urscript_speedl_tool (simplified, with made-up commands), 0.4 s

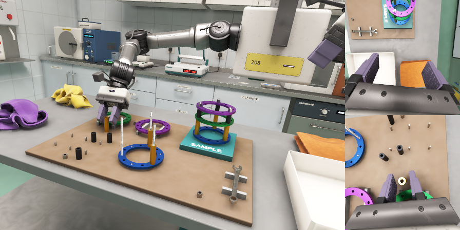R -187 262 641, -13 76 -64, -98 0 19, 30. L 353 22 532, -39 89 22, 51 1 86, 94. Camera 317, 3 34 94, 100 -8 0

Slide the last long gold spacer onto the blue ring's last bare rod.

right: speedl(in_tool([-0.001, 0.000, 0.002, 0.00, 0.00, 0.00]), a=5)
right: rq_move(187)
left: speedl(in_tool([0.000, 0.000, 0.000, 0.00, 0.00, 0.00]), a=5)
left: rq_move(0)
